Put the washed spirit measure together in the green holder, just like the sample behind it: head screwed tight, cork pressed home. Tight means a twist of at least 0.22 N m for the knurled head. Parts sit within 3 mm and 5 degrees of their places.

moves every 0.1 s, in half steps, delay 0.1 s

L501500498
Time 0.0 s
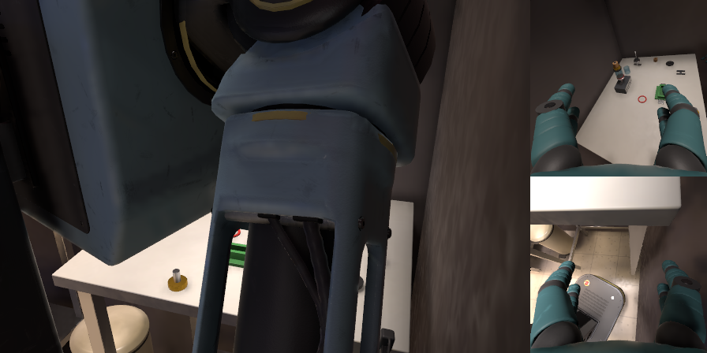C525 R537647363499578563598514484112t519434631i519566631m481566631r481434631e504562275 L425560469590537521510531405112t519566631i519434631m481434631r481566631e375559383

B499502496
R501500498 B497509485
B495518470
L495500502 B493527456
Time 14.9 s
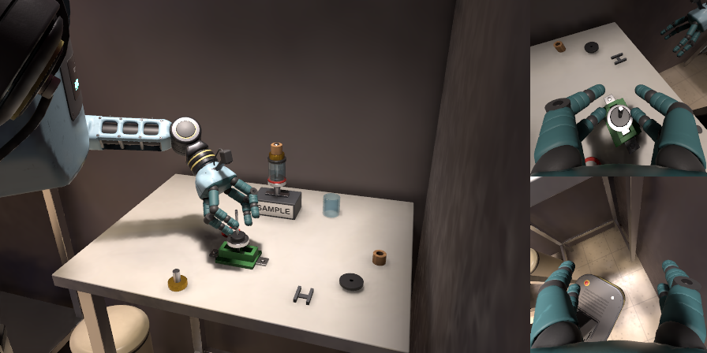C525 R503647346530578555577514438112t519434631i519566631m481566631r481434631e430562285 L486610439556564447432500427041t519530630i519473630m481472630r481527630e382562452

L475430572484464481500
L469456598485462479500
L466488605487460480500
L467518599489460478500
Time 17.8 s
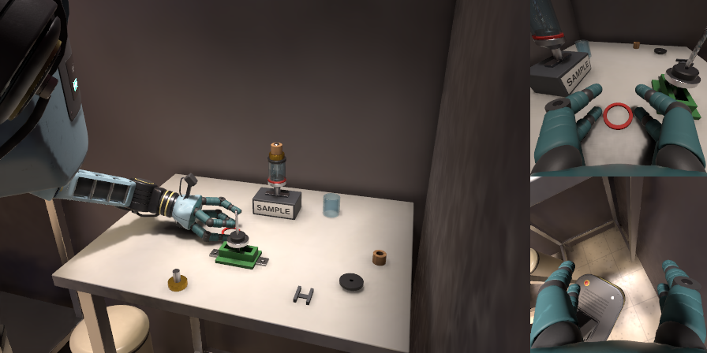C525 R502647346530578555577514438112t519434631i519566631m481566631r481434631e430562285 L477629465595529488488500401042t519529631i519471631m481468631r481531631e385570424

Lm500506500r500495500
Lr500495500
Lm500503500r500499500
Lt500497499i500506498m500506498r500494498
Lt500496499i500507498m500507498
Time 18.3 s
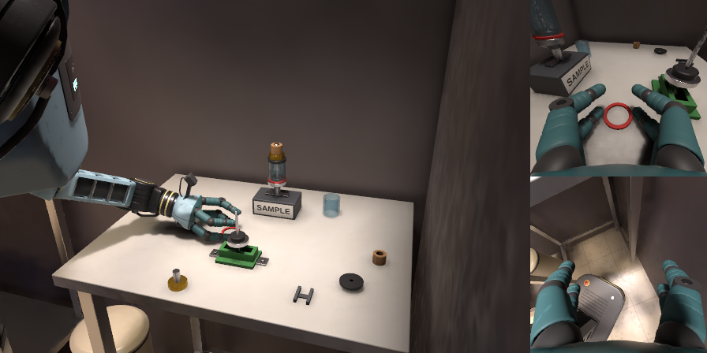C525 R502647346530578555577514438112t519434631i519566631m481566631r481434631e430562285 L477629465595529488488500401033t519525631i519475631m481471632r481528631e385570424

Lm500507498r500493498
Lt500498500i500504499r500494499
Lt500503501i500495501m500504500r500498501
hold
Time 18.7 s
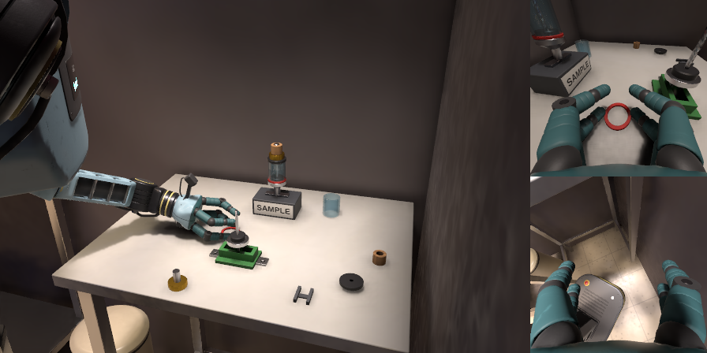C525 R502647346530578555577514438112t519434631i519566631m481566631r481434631e430562285 L477629465595529488488500401023t519521630i519482630m481473631r481525630e385570424

Lm500504501
L501502498500502500500
L501498498500506500500m500505500
L500494500499512502500r500498500
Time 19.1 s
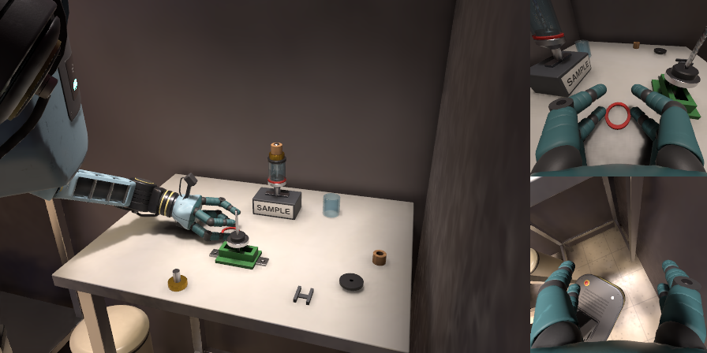C525 R502647346530578555577514438112t519434631i519566631m481566631r481434631e430562285 L477629465595529488487500401032t519524631i519476631m481474632r481525631e385570424

L500490500499518502500m500505499
L500486500500524500500
L501486498500530500500m500504499
L500486496500536500500
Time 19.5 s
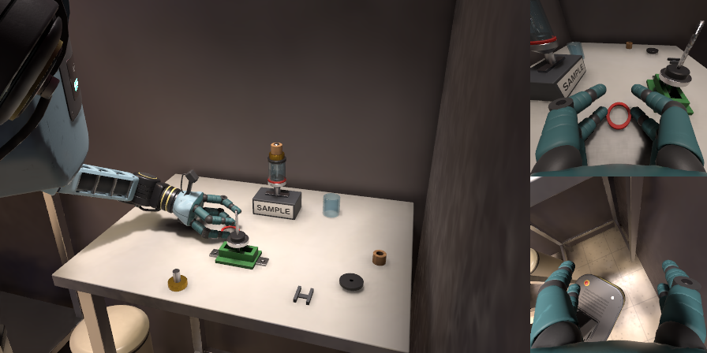C525 R502647346530578555577514438112t519434631i519566631m481566631r481434631e430562285 L477628465593529478477500403032t519524631i519476631m481476631r481525632e385570428

L500488494500540500500r500497499
L501488492500544500500
L500490489500546500500m500502499
L498490488500546500500r500497499
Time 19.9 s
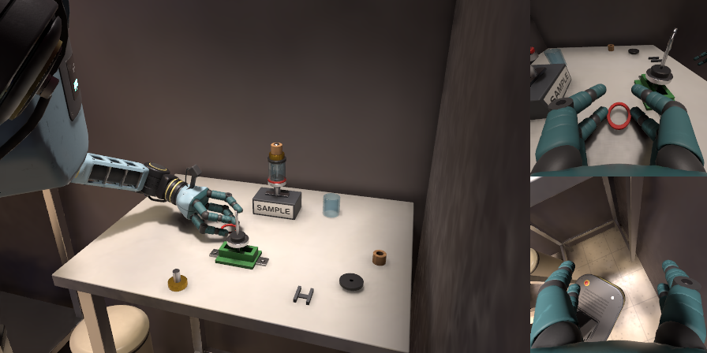C525 R502647346530578555577514438112t519434631i519566631m481566631r481434631e430562285 L477626464587529460458500409032t519524631i519476631m481477631r481525631e387569437

L497492486500548500500
L499492482499548502500
L497494480501548503500m500501499
L498496478502548501500
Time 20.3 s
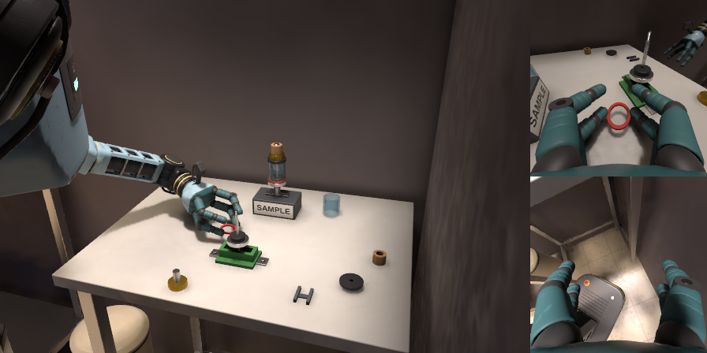C525 R502647346530578555577514438112t519434631i519566631m481566631r481434631e430562285 L477625460571529436433500426032t519524631i519476631m481477631r481524631e393568447

L498496478500548500500
L499498480500546500500r500497500
L499498480500542500500m500502500
L500500485502540501500
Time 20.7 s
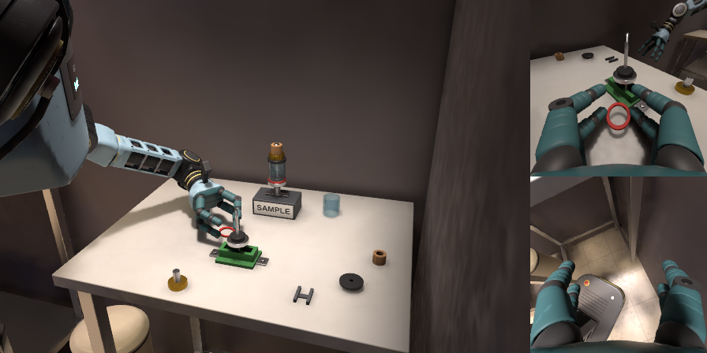C525 R502647346530578555577514438112t519434631i519566631m481566631r481434631e430562285 L476624456552529419416500446032t519524631i519476631m481476630r481524631e402567454

L499500487502536501500
L500502489502532501500m500502500
L500504489500528500500r500498499
L501504492500522500500
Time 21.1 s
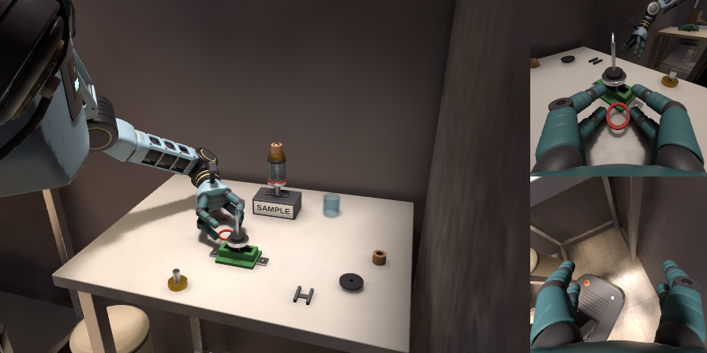C525 R503647346530578555577514438112t519434631i519566631m481566631r481434631e430562285 L476625454534529411407500464032t519524631i519476631m481475631r481524631e411566458

L500502496
hold
hold
Lm500503500
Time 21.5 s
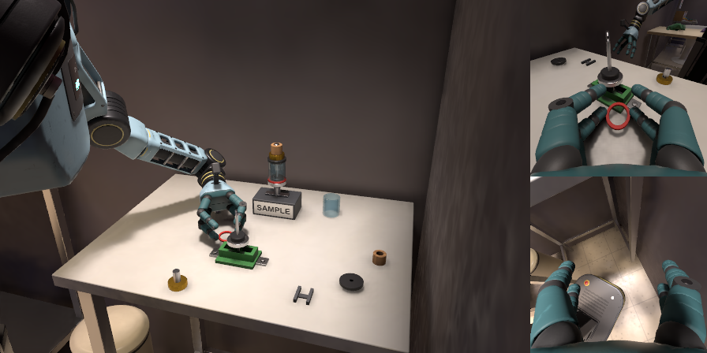C525 R503647346530578555577514438112t519434631i519566631m481566631r481434631e430562285 L476625454527529408404500471032t519524631i519476631m481475631r481524631e417564460

hold
L498502499
L499508497r500499500
L497516497
L497518497
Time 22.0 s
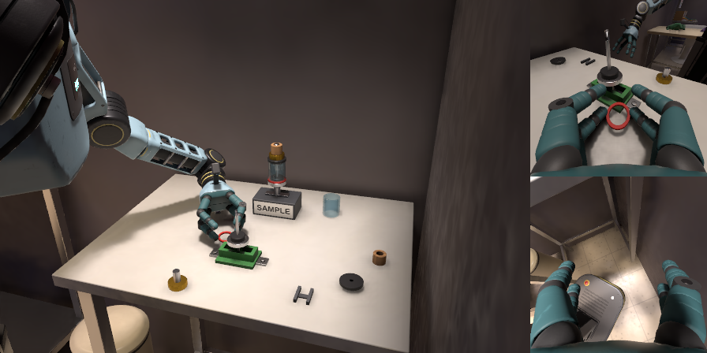C525 R503647346530578555577514438112t519434631i519566631m481566631r481434631e430562285 L476625454527529408404500471032t519524631i519476631m481476631r481524631e418564460

L497516497t500506500i500494501m500496500r500505500
Lt500507500i500493500m500494499r500507499
Li500494500m500493499r500507499
L498502499m500495500r500504500
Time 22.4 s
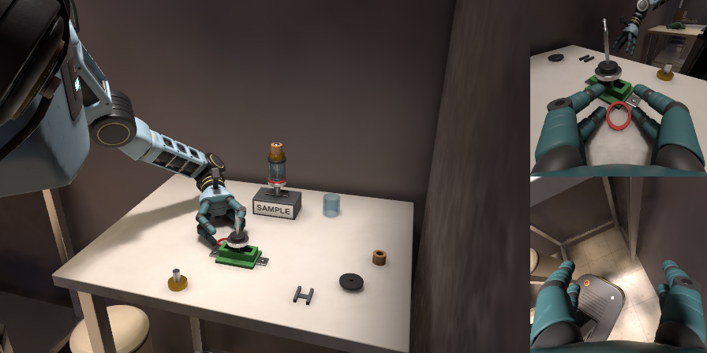C525 R503647346530578555577514438112t519434631i519566631m481566631r481434631e430562285 L475628453527529408404500471040t519529631i519472631m481473631r481528631e421564460

hold
L498502499
L499504497r500499500
Lr500499500
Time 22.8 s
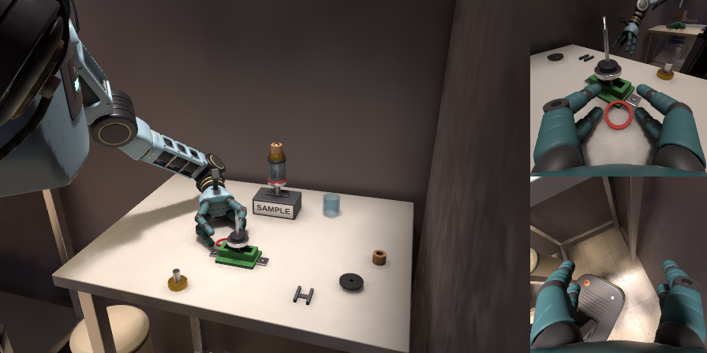C525 R503647346530578555577514438112t519434631i519566631m481566631r481434631e430562285 L475629453527529408404500471046t519531631i519469631m481469631r481532631e421564460

hold
hold
Lt500495500i500504500m500505500r500495500
Lt500497499i500505499m500505499
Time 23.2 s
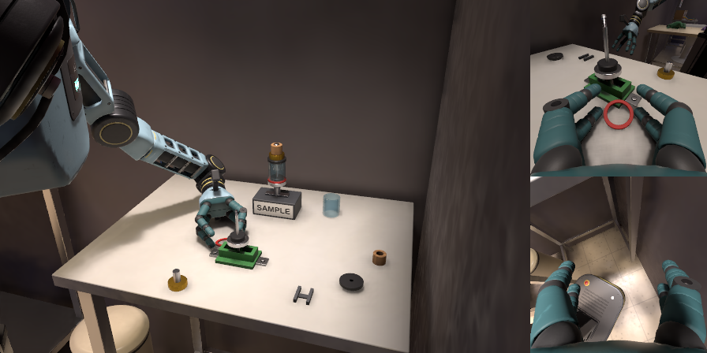C525 R503647346530578555577514438112t519434631i519566631m481566631r481434631e430562285 L475629453527529408404500471046t519531631i519469631m481469631r481531631e422564460

Lt500496499i500507499m500507499r500494499
Lt500496500i500506499m500507499r500494499
Lt500497500r500494499
Lt500497500i500504500m500506499r500494499
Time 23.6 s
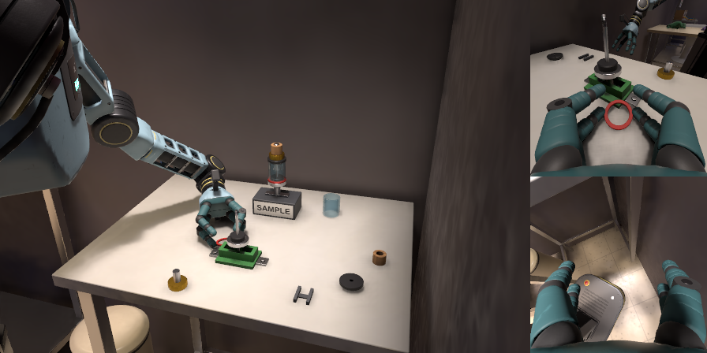C525 R503647346530578555577514438112t519434631i519566631m481566631r481434631e430562285 L475629453527529408404500471034t519526630i519476630m481474631r481527631e422564460

Lt500502500i500497501m500499500r500500501
Lt500502501
Lm500498501
hold
hold
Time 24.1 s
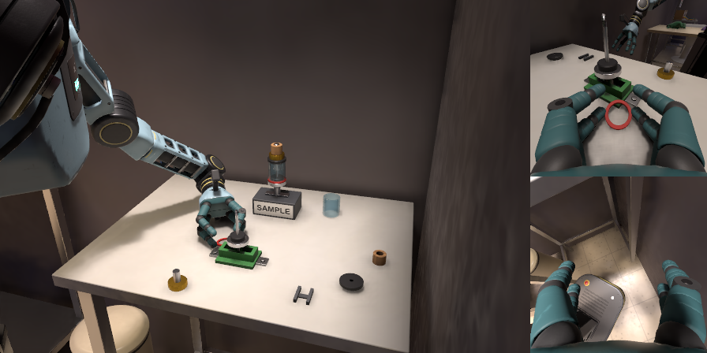C525 R503647346530578555577514438112t519434631i519566631m481566631r481434631e430562285 L475629453527529408404500471036t519527631i519474631m481474631r481527631e422564460

hold
L500482500500496500500
L500462500500492500500
L498432499500482500500r500500499
